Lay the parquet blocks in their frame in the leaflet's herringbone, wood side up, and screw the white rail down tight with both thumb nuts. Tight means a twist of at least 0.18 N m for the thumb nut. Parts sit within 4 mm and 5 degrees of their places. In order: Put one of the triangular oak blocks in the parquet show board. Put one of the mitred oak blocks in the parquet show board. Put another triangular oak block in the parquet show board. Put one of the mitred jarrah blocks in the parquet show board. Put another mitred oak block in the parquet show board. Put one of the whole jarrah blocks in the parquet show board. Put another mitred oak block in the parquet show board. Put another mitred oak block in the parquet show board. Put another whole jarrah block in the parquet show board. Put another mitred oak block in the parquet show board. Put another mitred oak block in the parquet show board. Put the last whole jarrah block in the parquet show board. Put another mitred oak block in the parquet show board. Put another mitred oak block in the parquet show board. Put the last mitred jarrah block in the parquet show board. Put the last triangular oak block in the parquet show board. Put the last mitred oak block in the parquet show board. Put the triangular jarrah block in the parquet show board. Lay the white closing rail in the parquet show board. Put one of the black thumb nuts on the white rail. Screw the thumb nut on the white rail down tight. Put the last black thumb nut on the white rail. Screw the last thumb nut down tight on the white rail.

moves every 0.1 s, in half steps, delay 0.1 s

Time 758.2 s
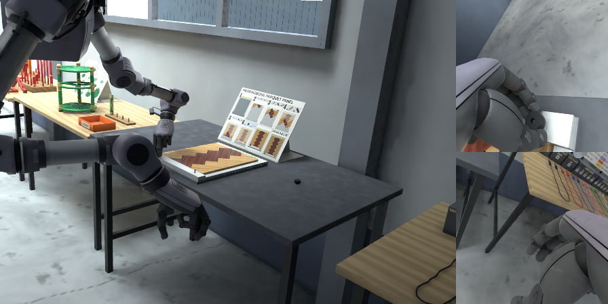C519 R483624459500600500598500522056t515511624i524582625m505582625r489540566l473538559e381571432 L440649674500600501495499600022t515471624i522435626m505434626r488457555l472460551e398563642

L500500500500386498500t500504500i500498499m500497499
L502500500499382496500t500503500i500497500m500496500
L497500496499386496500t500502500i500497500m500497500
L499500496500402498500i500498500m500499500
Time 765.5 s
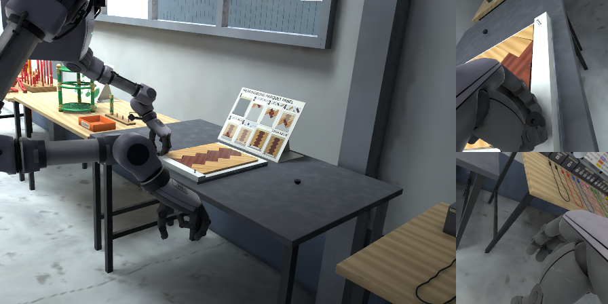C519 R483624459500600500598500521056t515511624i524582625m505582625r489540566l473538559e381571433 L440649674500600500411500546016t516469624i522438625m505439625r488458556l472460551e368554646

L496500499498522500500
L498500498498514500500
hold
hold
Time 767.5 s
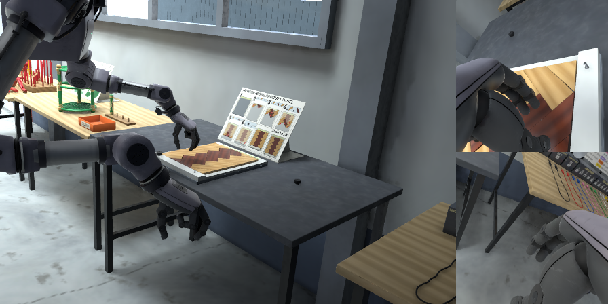C519 R483624459500600499598500521056t515511624i524582625m505582625r489540566l473538559e381572433 L474636656500600500401500514037t515479624i523427626m505427625r489460566l473462559e377571632

L613504441500474500500
L611508441500474500500
L610514443502474500500
L610516443502476500500
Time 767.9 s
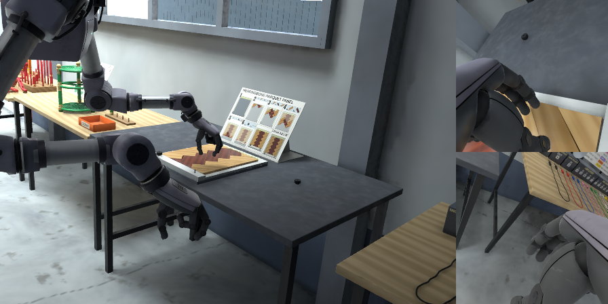C519 R483624459500600499598500521056t515511624i524582625m505582625r489540566l473538559e381572433 L498638644500600499400500494037t515479625i523427626m505427625r489460566l473462559e400583611

L598518447502478500500
L583518455502482500500
L560518466502486502500
L542512478502490500500
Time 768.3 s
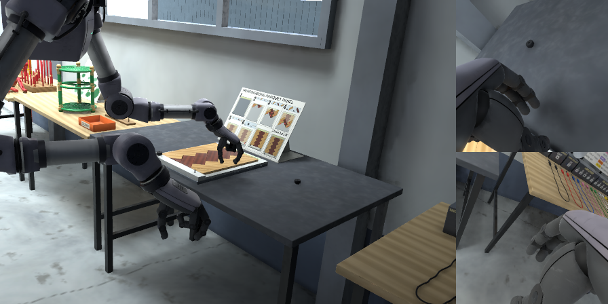C519 R483624459500600500598500521056t515511624i524582625m505582625r489540566l473538559e381572433 L516641634500600500402500481037t515479625i523427626m505427625r489460566l473462559e419583598

L519506489
L504504497500500500500
hold
L500500500
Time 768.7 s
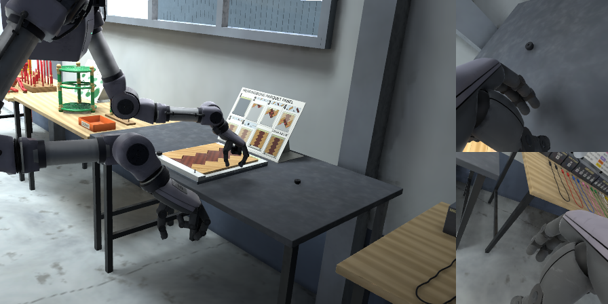C519 R483624459500600500598500521056t515511624i524582625m505582625r489540566l473538559e381571433 L518642633500600500402500479037t515479625i523427626m505427625r489460566l473462559e422582596

hold
B507499500
B518497500
B531495500
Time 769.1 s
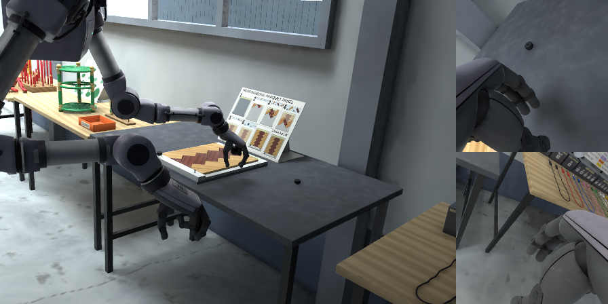C519 R485625459500600500598500521056t515511624i524582625m505582625r489540566l473538559e384571433 L520642633500600500402500479037t515479625i523427626m505427625r489460566l473462559e425582596

B543493500
B553491500
B558490500
B563489500
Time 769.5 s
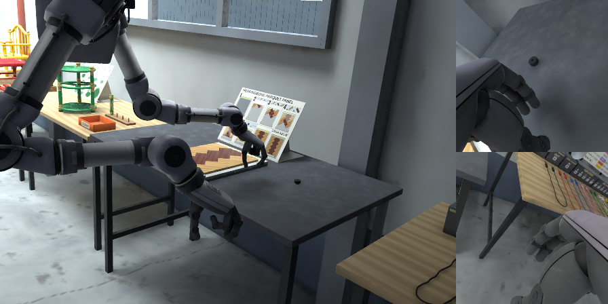C519 R507625460500600500598500521056t515511624i524582625m505582625r489540566l473538559e406571434 L543642634500600500402500479037t515479625i523427626m505427625r489460566l473462559e446582597

B562490499
B560490499
B556491500
B549492500
